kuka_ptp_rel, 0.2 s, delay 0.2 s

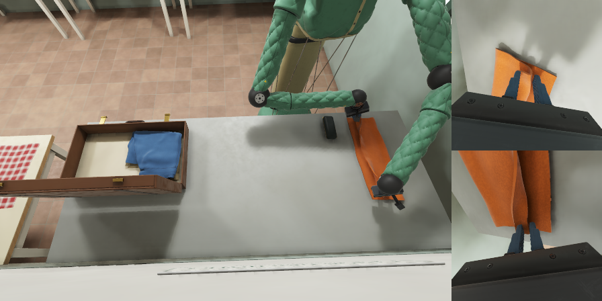R joints 36 27 -78 115 42 -67 87, 501 129 835, 5 47 -88, -11 -87 -47, 14. L joints 71 6 -102 47 62 -85 42, 959 69 834, 6 47 -88, -11 -88 -47, 27. Torso joints 857. Base. Camera 1092 -736 1894, -43 5 -90, 16 99 -2

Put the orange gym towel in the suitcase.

R: PTP_REL {A1 1.90, A2 -1.25, A3 -1.13, A4 -0.19, A5 0.79, A6 -7.10, A7 1.65}
R: GRIP(50.5)
L: PTP_REL {A1 -0.66, A2 1.78, A3 3.18, A4 2.07, A5 2.13, A6 2.79, A7 -0.92}
L: GRIP(50.5)
